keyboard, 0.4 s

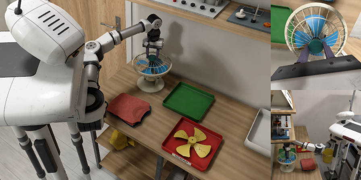R 103 841 1178, 1 100 0, -97 1 26, 46. Base. Camera 1059, 0 69 73, 100 0 0

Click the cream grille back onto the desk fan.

> a1 f1 z16
